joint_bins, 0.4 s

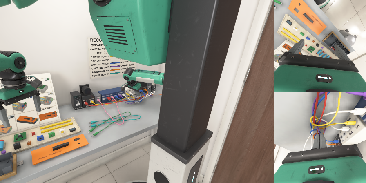R joints 2 22 -19 92 -7 -95 106, 462 -389 68, 2 -50 -87, 100 3 0, 2. L joints 19 68 -52 125 54 -78 77, 367 342 212, 0 0 -100, -41 91 0, 110. Torso joints 841. Base. Camera -291 397 548, 64 -66 -39, -70 -71 5

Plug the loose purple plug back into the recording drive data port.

126 148 115 144 139 148 91 1 128 128 128 128 128 128 128 255 128 128 128 128
